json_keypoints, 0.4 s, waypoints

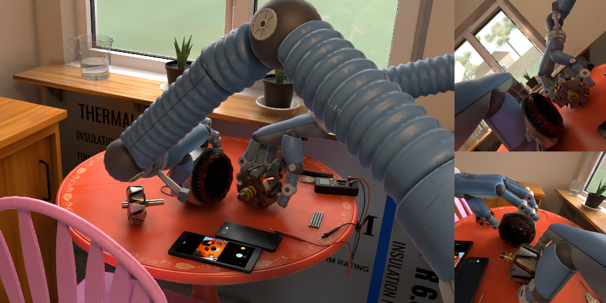R 802 183 37, -19 30 -94, 88 47 -3, 59, tips 27 19 198, 26 138 200, 10 70 119, -18 65 106. L 864 340 87, 51 -37 -78, -47 64 -61, 125, tips 26 -4 198, 37 -161 200, 7 -150 199, -22 -151 193. Camera -304 768 671, 84 -37 -39, -38 -92 5
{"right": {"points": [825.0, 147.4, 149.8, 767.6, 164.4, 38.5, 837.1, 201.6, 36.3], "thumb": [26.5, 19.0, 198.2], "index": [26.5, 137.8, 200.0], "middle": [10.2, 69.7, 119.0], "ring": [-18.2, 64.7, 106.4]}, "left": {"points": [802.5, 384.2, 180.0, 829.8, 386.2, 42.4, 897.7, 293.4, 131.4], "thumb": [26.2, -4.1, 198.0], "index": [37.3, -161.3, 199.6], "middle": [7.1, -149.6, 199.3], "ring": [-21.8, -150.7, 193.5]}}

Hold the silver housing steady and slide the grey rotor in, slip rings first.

{"right": {"points": [825.5, 145.6, 145.4, 776.1, 168.4, 34.5, 827.7, 195.9, 32.6], "thumb": [27.7, 44.7, 194.8], "index": [28.7, 111.3, 198.0], "middle": [11.0, 70.0, 111.2], "ring": [-18.3, 64.9, 98.2]}, "left": {"points": [803.0, 383.8, 179.5, 833.7, 381.2, 46.4, 894.8, 298.0, 125.9], "thumb": [27.2, -8.1, 199.0], "index": [36.7, -158.4, 200.3], "middle": [7.2, -148.6, 199.4], "ring": [-21.8, -150.4, 193.5]}}
